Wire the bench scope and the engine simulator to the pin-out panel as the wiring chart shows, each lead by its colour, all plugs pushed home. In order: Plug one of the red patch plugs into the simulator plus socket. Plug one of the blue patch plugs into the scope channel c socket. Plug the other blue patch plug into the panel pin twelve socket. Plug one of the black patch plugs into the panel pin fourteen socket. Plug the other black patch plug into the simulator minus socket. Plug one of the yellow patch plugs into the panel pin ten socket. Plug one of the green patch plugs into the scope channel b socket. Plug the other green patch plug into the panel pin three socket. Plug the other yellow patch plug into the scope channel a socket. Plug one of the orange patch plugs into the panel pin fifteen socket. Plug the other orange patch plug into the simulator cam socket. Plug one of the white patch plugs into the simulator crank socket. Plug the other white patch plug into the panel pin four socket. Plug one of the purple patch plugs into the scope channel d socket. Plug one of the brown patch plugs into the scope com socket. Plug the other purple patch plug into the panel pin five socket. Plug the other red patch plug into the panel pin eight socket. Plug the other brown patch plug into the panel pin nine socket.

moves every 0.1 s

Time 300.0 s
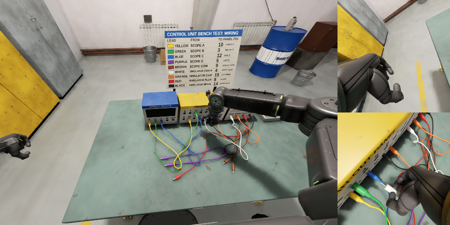C546 R549632357443582501582557507000t515529589i516547592m505538552r492536547l482535543e602559300 L373606299504600503558500419014t514479591i514442591m505464562r491466556l482467550e379531210 E495546

R499501521
R499499515i505479483
R500499511
R500499507
R500500506
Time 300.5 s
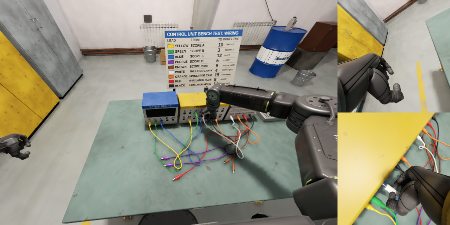C546 R549632364443582501582557507000t515529590i516547592m505538552r492536547l482535543e598561304 L373606299504600503558500419014t514479591i514442591m505464562r491466556l482467550e380531210 E495546

R499500505
R499499506
R500499506
R499499506
hold
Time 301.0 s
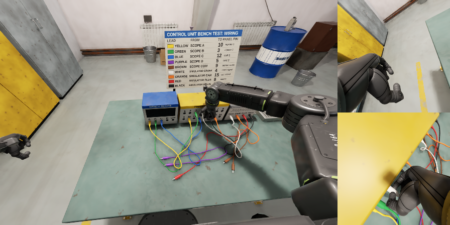C546 R548632367443582501582557507000t514530589i516547592m505538552r492536547l482535543e596561305 L373606299504600503558500419014t514479591i514442591m505464562r491466556l482467550e379531210 E495546

R499500503
hold
R500499501500500500500
hold
hold
R499499503
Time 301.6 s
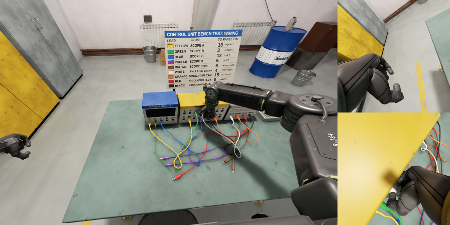C546 R548632368443582501582557507000t514530589i516547592m505538552r492536547l482535543e595561306 L373606300504600503558500419014t514479591i514442591m505464562r491466556l482467550e379531210 E495546

R499499504
R498499505
R498499505t504520489i505479482
R497499506
R497498506
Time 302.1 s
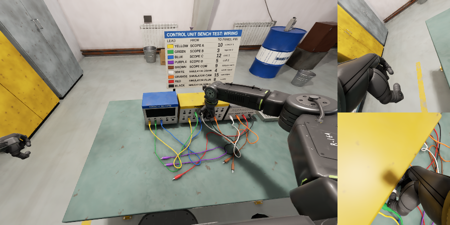C545 R548632369443582501582557506000t513530589i515547592m505538552r492536547l482535543e594562307 L373606300504600503558500419014t514479591i514442591m505464562r491466556l482467550e379532211 E495546

R497498507e493495505
R498498507e493493505
R498498507e493492505
R499499507t506520486i505479483e493494505
hold
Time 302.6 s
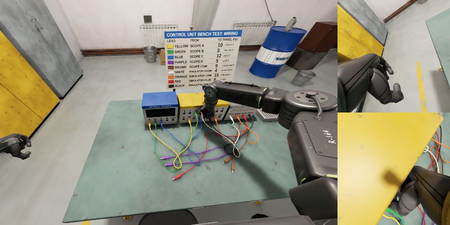C546 R548632370443582501582557506000t512530589i515547592m505538552r492536547l482535543e592560308 L373607300504600503558500419014t514479591i514442591m505464562r491466556l482467550e379532211 E495546

R498499504
hold
hold
R499499501t503511494i503488493
R500500498t500500501i500499500
R500500498t500499500i500501500
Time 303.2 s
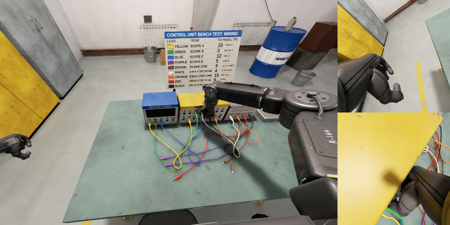C546 R548632370443582501582557507002t512529590i515548592m505538552r492536547l482535543e593559307 L373607300504600503558500419014t514479591i514442591m505464562r491466556l482467550e379532210 E495546

R501499498t500498500i500501500
R503495497t500498499i500501499
R507489494500499500500t500497500i500502500
R511480486500495498500t501492501i499509499m500499504r500499503l500500502
R514473476501490496500t502494501m500498506l500499503e520476486 Le499502501
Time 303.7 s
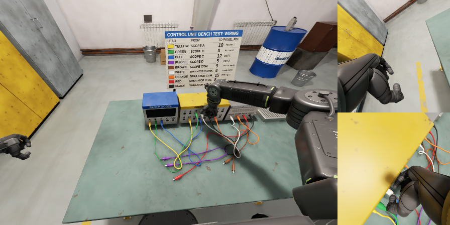C546 R551628366444583499582556510011t512523590i515555592m505537555r492535548l481535544e596557305 L373607299504600503558500419014t514479591i514442591m505464562r491466556l482467550e380531210 E495546

R515465462501485494500t502497501i499506500m500498506r500498506l501498505e525464480
R514460451501483493500i500501500m500500505r500499503e529462473
R511463451500483493500m500500504l500500502e527469472
R508471458500486494500r500500502l500500501e519475477
R504483474499491496500m500500502l500500502e509482487
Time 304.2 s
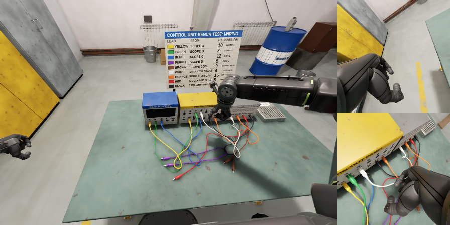C546 R556613348453588490583547530013t514521590i514558591m505536562r492534553l482533548e608543295 L373607299504600503558500419014t514479591i514442591m505464562r491466556l482467550e379532210 E495546

hold
R501498496r500500502
hold
hold
hold
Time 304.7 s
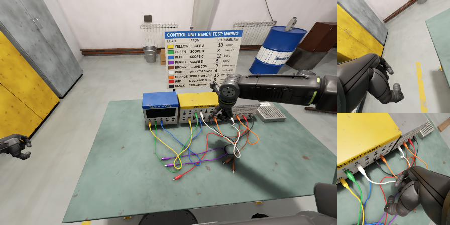C546 R556613346455588488583547531013t514521590i514558591m505536562r492534555l482533550e609541293 L373607299504600503558500419014t514479591i514442591m505464562r491466556l482467550e379532210 E495546

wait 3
R501499499
hold
hold
R501500499 B498504500
B493514500
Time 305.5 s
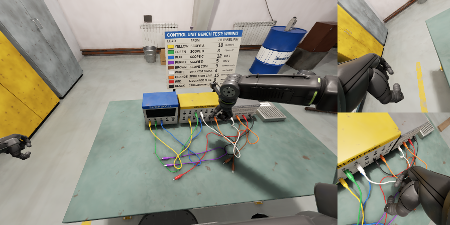C546 R556613346454588488583547531013t514521590i514558591m505536562r492534555l482533550e608541292 L373607299504600503558500419014t514479591i514442591m505464562r491466556l482467550e379532210 E495546

B487529500
B481541500
B478548500
B478547500
B481541500
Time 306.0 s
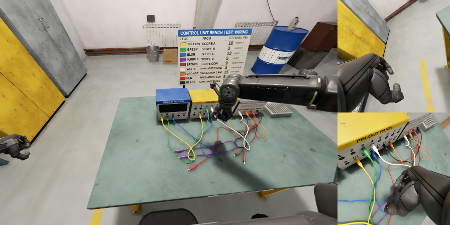C546 R557612346455589488583546531013t514521590i514558591m505536562r492534555l482533550e610541293 L373607299504600503558500419014t514479591i514442591m505464562r491466556l482467550e381532210 E495546

B486529500
B493515500
hold
hold
hold
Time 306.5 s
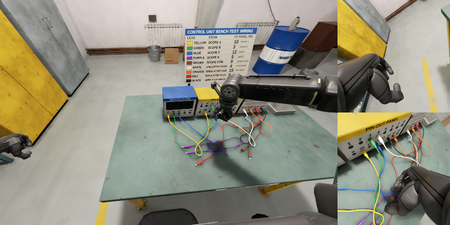C546 R557613347454588488583547531013t514521590i514558591m505536562r492534555l482533550e609541293 L373607300504600503558500419014t514479591i514442591m505464562r491466556l482467550e379532210 E495546

R498498498
hold
hold
hold
hold
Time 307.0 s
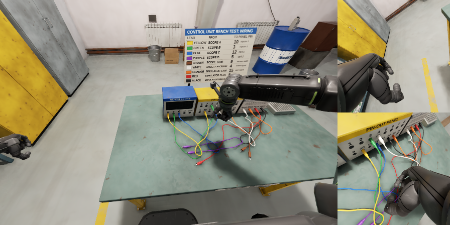C546 R557612346455588488583547531013t514521590i514558591m505536562r492534555l482533550e609541293 L373607299504600503558500419014t514479591i514442591m505464562r491466556l482467550e379532210 E495546

R494505498503491497500
R485510497506481495500
R476519495509471493500
R472527495511465492500
R471532494513462493500
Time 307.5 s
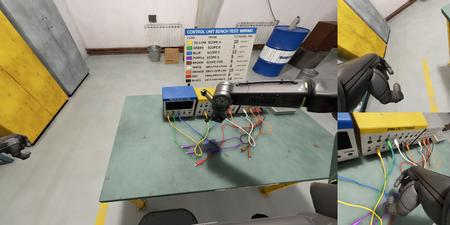C546 R550619345466593485572536559013t514521590i514558591m505536562r492534555l482533550e606542296 L373607299504600503558500419014t514479591i514442591m505464562r491466556l482467550e379532210 E495546

R471534494515462494500
R472534494516462497500e495525508
R473535493516462499500e501535503
R475537494516461501500
R478537494516462502500
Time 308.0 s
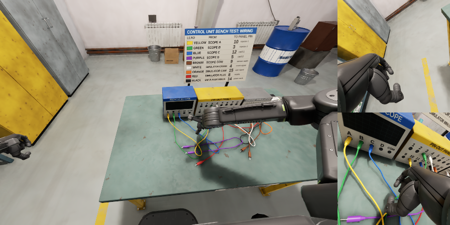C546 R538634343479597490527515595013t514521590i514558591m505536562r492534555l482533550e603553300 L373607299504600503558500419014t514479591i514442591m505464562r491466556l482467550e379532210 E495546

R483533495514467503500
R488526496511473504500
R494516497507483503500
hold
hold
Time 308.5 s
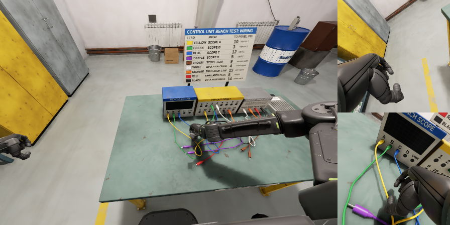C546 R532645342478598497490501600013t514521590i514558591m505536562r492534555l482533550e605562298 L373607299504600503558500419014t514479591i514442591m505464562r491466556l482467550e379532210 E495546

R500500499501500501500
hold
hold
hold
R495501489500499500500t501502500i500498500
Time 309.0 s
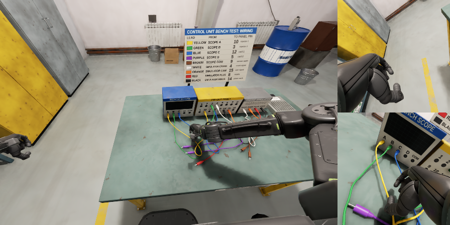C546 R532645342478597498490500600013t514521590i514558591m505536562r492534555l482533550e605562298 L373607299504600503558500419014t514479591i514442591m505464562r491466556l482467550e379532210 E495546

R489503478500498500500t501504499i501496499m500500499e498503502
R486506473500497500500t501501500i500498500m500501500
R487509475500497500500t501505498i501495498m500500499r500500499
R489511479t500499501i500501501m500500501r499500500
R491512482500498501500
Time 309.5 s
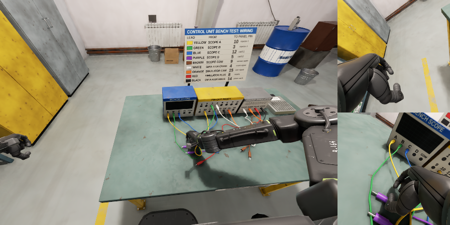C546 R527648332478597497487500599008t515525590i515554591m505536562r491534555l482533550e603566299 L373607299504600503558500419014t514479591i514442591m505464562r491466556l482467550e379532210 E495546

R494513488r500500501
R498514493t500499500
R500513498
R501511499
R501507499
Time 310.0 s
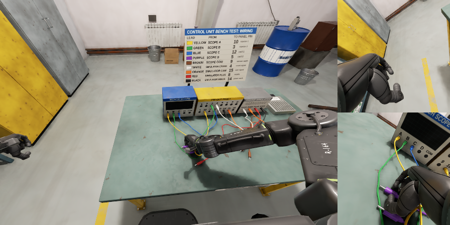C546 R525653330477597496485500599010t515524590i515556592m505537563r492534556l482533550e602570299 L373607300504600503558500419014t514479591i514442591m505464562r491466556l482467550e379532210 E495546

hold
Rt499499501
hold
hold
R501505498t499502501i500497500
R501503498t499505500i500495500
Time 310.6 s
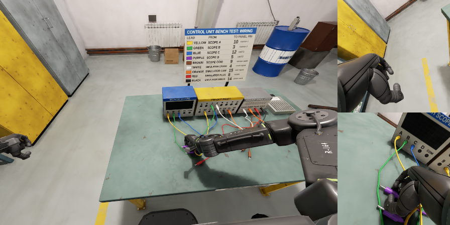C546 R525653330477597495485501599010t515524590i515555592m505537563r492534556l482533550e602569300 L373607300504600503558500419014t514479591i514442591m505464562r491466556l482467550e379532211 E495546

Ri500495500
Ri500495500
Ri501495500
R501502499501500500500i501494500
R501501498t500500499i501495497m500500499r500500499
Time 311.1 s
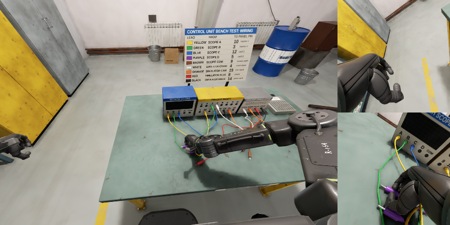C546 R525653330477597496485501599002t515529590i515549593m505537563r492534556l482533550e602570299 L373607299504600503558500419014t514479591i514442591m505464562r491466556l482467550e379532210 E495546

R500499498t501510494i502488492m500500497r500500498l500500498
Rt503519487i504483485r500500497l501500498
Rt503520487i504483486m500500497
R501499500t502517491i502484490m500500497r500500498l501501498
Rt501513494i502488494r500500498
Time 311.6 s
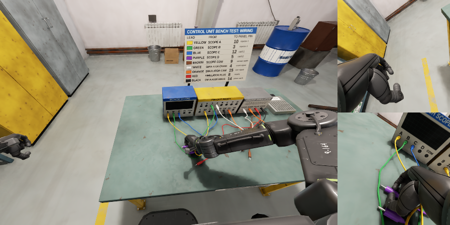C546 R525653330477597496485500599002t515528590i515547592m505537559r492534553l483533548e602570299 L373607299504600503558500419014t514479591i514442591m505464562r491466556l482467550e379532210 E495546

Rt501512494i502490494m500500497r500500498l500500498
Rr500500498l500500498
Rm500500497r500500498
R501497499
R501494499m500500498r500500498l500500498e499494502
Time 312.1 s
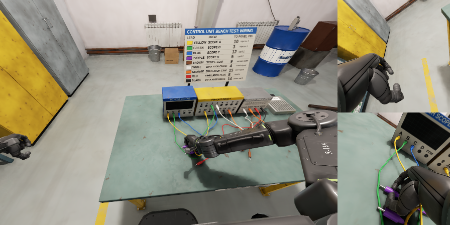C546 R525653330477597496485500599001t515528590i516547592m505537555r492534550l482534545e602570299 L373607299504600503558500419014t514479591i514442591m505464562r491466556l482467550e379532210 E495546

R501487498
R501481497
R501473497m500501499r500501499l500501499
R501467498
R500470499
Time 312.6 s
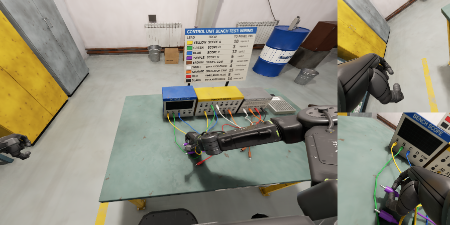C546 R526644329477597497486500599002t515528590i516548592m505537553r492535548l482534543e605564298 L373607299504600503558500419014t514479591i514442591m505464562r491466556l482467550e379532210 E495546

R500482499t502514492i502487492r499501499l500501500
Rt502513492i502488492
R501498499t502512494i502489494
Rr500501500e497497502
hold
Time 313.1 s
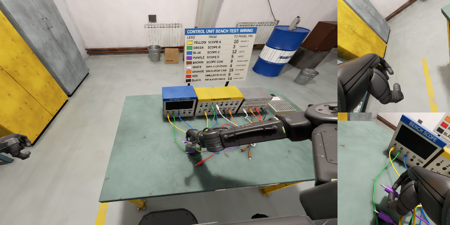C546 R526639329477597496486500599002t515528591i515547593m505538553r491536547l482535543e606561298 L373607299504600503558500419014t514479591i514442591m505464562r491466556l482467550e379532210 E495546

hold
hold
hold
hold
hold
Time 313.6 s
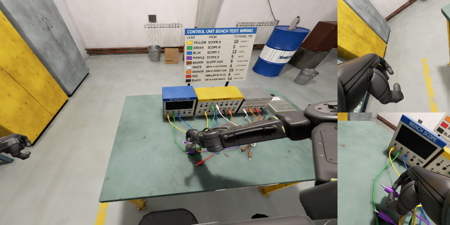C546 R525639329477597496485500599002t515528591i515547593m505538553r491536547l482535543e605561298 L373607299504600503558500419014t514479591i514442591m505464562r491466556l482467550e379532210 E495546

R501493502497510499500
R502486506492521499500
R503481514488531500500
R504481522486537501500t502514492i503487492e483486515
R505486529485540503500t502516490i503485490
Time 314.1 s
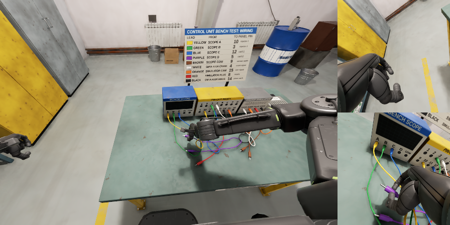C546 R526633335475596491523515596002t516528591i515547593m505538553r491536547l482535543e601558301 L373607299504600503558500419014t514479591i514442591m505464562r491466556l482467550e379532210 E495546

R506491532485541505500t502518488i504483488
R506498533486542507500t502520486i504482486
R506504533487542508500t503522484i505480484e483507511
R505510531489541510500t503523483i505479483e485510509
R505516529490541512500e485515508
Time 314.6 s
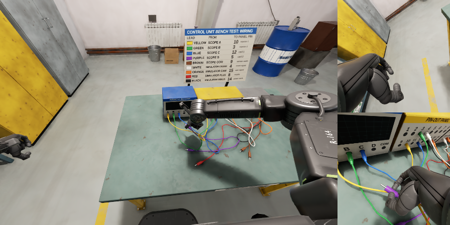C546 R528635350457590493572539558001t516529591i515547593m505538553r491536547l482535543e594559306 L373607299504600503558500419014t514479591i514442591m505464562r491466556l482467550e379532210 E495546

R504521525493541513500e489517505
R504525521494541514500
R502523515497536512500
R502519511498529510500
R501512510500518506500
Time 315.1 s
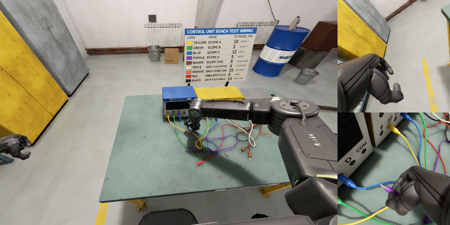C546 R528644359443581514582556511001t516529591i515547593m505538553r491536547l482535543e590567308 L373607299504600503558500419014t514479591i514442591m505464562r491466556l482467550e379532210 E495546

R500506511
R500502509501502501500t502521485i505480485
Rt502517489i504484489m500501499r500501499l500500499
Rt501512492i503488492
Rt500512494i503486492m500500499
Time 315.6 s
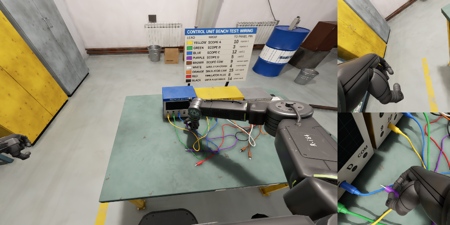C546 R528645362442580517581557508002t516529591i515547593m505539552r492537546l481535542e588569308 L373607299504600503558500419014t514479591i514442591m505464562r491466556l482467550e379532210 E495546

hold
hold
hold
hold
R500500507503501500500
R500501516506503501500
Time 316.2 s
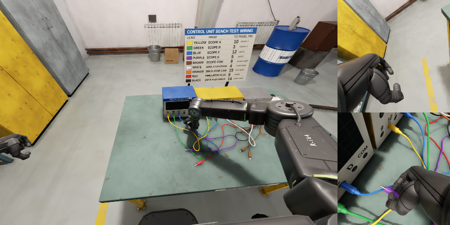C546 R528645362442580518582557508002t515528591i515547593m505538552r492537546l481535542e588569308 L373607299504600503558500419014t514479591i514442591m505464562r491466556l482467550e379532210 E495546

R499501524507504501500
R498501527507504501500t501515492i503486490m500500501r500499500l500500501e486502506
R498500525506502500500t502517490i504484488
R499499521504502500500t502519488i504482486
R500499515t503521486i505480484
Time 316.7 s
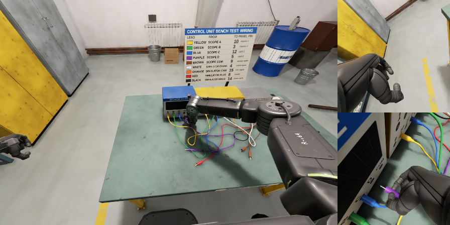C546 R527645373442577527581557510002t515529591i515547593m505538553r492536547l481535543e583570310 L373607299504600503558500419014t514479591i514442591m505464562r491466556l482467550e380532210 E495546

R500500511t502517490i504483488r500501500l501500500
R501500508501500500500t501513493i503487491m500500499
R500499506
R500499506
R499499506m500500501
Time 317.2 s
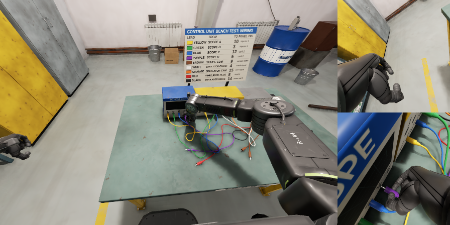C546 R526645378443577528581557510002t515528591i515547593m505538552r492537547l482535543e580571311 L373607299504600503558500419014t514479591i514442591m505464562r491466556l482467550e380532210 E495546

R500499507
R499499506t501514492i503485490
R500499505t503517490i504483488
Rt504519489i504481486
Rt504521487i505479484
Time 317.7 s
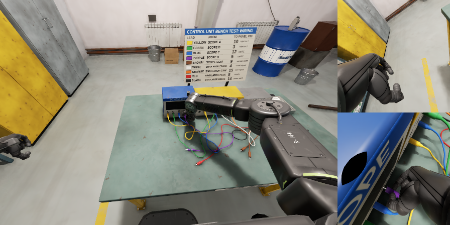C546 R526645380443577528581557510001t513529591i515547593m505538553r492537547l482535543e578572312 L373607300504600503558500419014t514479591i514442591m505464562r491466556l482467550e379532210 E495546

Rt505523485i506478482
Rt505524483i506476479
hold
R499500502
R499500503
R499500504
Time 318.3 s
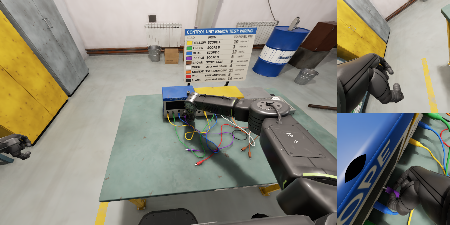C546 R526645380443577528581557510001t513529591i515547593m505538553r492537547l482535543e578572312 L373607300504600503558500419014t514479591i514442591m505464562r491466556l482467550e379532210 E495546

R498500506
R498500507
R497499507
R497499507
R498499507
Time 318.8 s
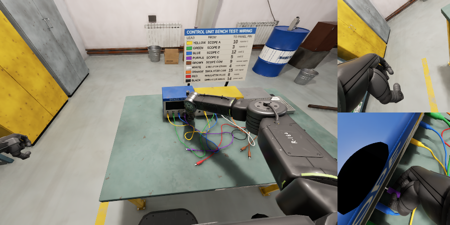C545 R525645382443577528581557509000t511530590i515547593m505538553r492537547l482535543e576572313 L373607300504600503558500419014t514479591i514442591m505464562r491466556l482467550e379532211 E495546

R498498507
R498499507
R499499507
R498500507
hold
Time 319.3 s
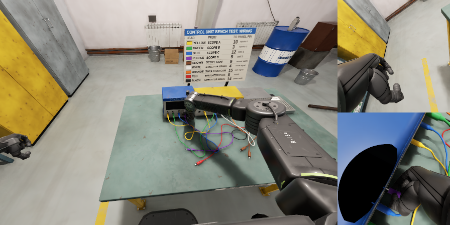C545 R526645383443577528582557510000t509530590i515547593m505538553r492537547l482535543e575572313 L373607300504600503558500419014t514479591i514442591m505464562r491466556l482467550e379532211 E495546

hold
hold
R499500502t505512494i503486492
R501500498t501500500i500499500
R501500497t500499500i500501500
R501499497t500499500i500501500
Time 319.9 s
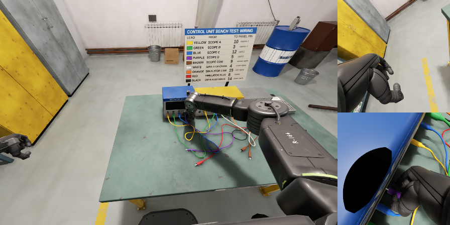C546 R526645381443577528581557510003t509529590i515549594m505538553r492537547l482535543e577572312 L373607300504600503558500419014t514479591i514442591m505464562r491466556l482467550e379532210 E495546

R504496495t500498500i500502500
R507490491499498500500t500498500i500502500
R512482484496493497500t501492501i499509498m500499503r500498502l500498502e516485497
R514474476492486494500t503492500m500498506r500499502l500499502e519478496
R515466464488479491500t504495500m500498506r500499504l500498505e523472494
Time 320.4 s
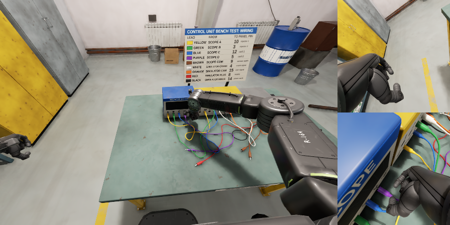C546 R530639375444581518583554515014t511521590i514558592m505536557r492535549l482534544e583568311 L373607299504600503558500419014t514479591i514442591m505464562r491466556l482467550e379532210 E495546

R514460455486476490500i500502499m500500505r500499503l500500503e522462494
R512463455486477490500m500501504r500497504l500500502e516457495 Le499502502
R508470462488480491500t501500500i500499500r500498503l500500501e508459496
R505482476492487494500m500500502l500500501e501475499
R503491488r500500502l500500501e499487500
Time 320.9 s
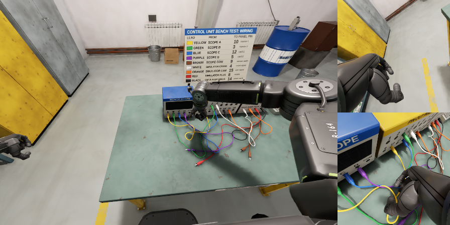C546 R534626358454588490583547531014t514521590i514558592m505537562r492533553l481534548e590552309 L373607299504600503558500419014t514479591i514442591m505464562r491466556l482467550e379532210 E495546

Rr500501502l501499502
Rl501499502
R501500499499500500500
hold
hold
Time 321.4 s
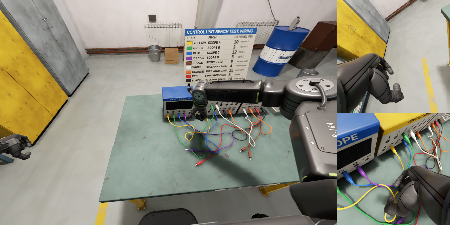C546 R534626358454588488583547531014t514521590i514558592m505536562r492534555l482533550e589551309 L373607299504600503558500419014t514479591i514442591m505464562r491466556l482467550e379532210 E495546

R499508510502506503500t500502500i500498500
R497518522504512506500t501505499i501495498m500500499
R494531535506518509500t500502500i500499500m499500500
R491538542507522509500t501505499i501495498m500500499
R489537539508521509500t500499501i500501501m500500501
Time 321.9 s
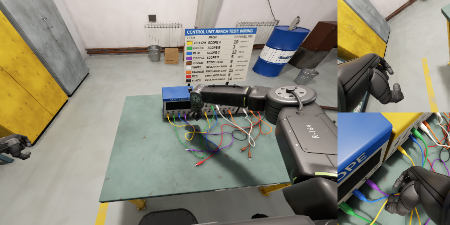C546 R531637371445583505583554516008t514525590i515553590m505536562r492534555l482533550e584559311 L373607299504600503558500419014t514479591i514442591m505464562r491466556l482467550e379532210 E495546

R488531530507518507500
R490522517505511504500
R492514508503506502500
R495509503
R496506501
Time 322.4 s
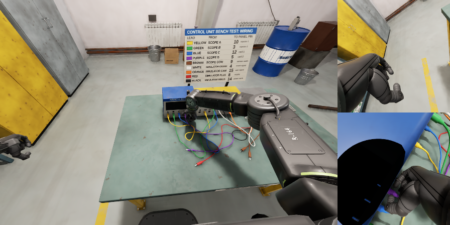C546 R527645378442580516581558508011t514523591i515555592m505536563r492534555l482533550e575567313 L373607299504600503558500419014t514479591i514442591m505464562r491466556l482467550e380532210 E495546

R499503500501500500500
hold
hold
hold
R500499499t500505500i500495500e497496501
Re497496501
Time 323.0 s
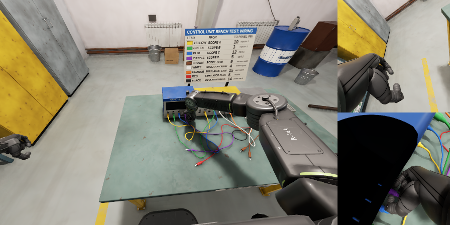C546 R526646378442580517581557508009t514524591i515554592m505536563r492534555l482533550e575567314 L373607299504600503558500419014t514479591i514442591m505464562r491466556l482467550e379532210 E495546

Ri500495500
Ri501495500
Rt500497500i500495500
Ri500499500
Rt501507496i501492495m500500498r500500499l500500499
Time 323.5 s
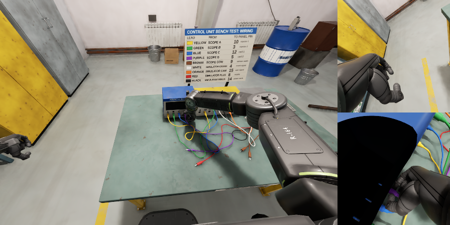C546 R526646378442580517581557508005t514525591i515548592m505536563r492534555l482533550e574566314 L373607299504600503558500419014t514479591i514442591m505464562r491466556l482467550e379532210 E495546

Rt502517491i503485489m500500497r500500497l500500498
R499499502t503522486i505481484
R498499505t503520488i504482486m500500497l501500498
R498499506t503521488i504480485r500500498l501501498
R498499507t504520488m500500497r500500498
